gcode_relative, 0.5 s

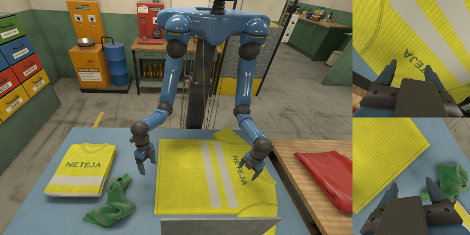R 576 -364 948, 24 13 -96, 83 -54 13, 76. L 582 175 895, -1 0 -100, -84 -54 1, 76. Base. Camera 1061 -274 1690, -76 6 -65, 4 100 5

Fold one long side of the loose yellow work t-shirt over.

T1 G91 G1 X32.0 Y30.4 Z-32.5 A-4.6 B6.5 C15.1 S76.0
T2 G91 G1 X35.0 Y65.5 Z-6.2 A0.0 B-0.1 C-16.0 S76.0
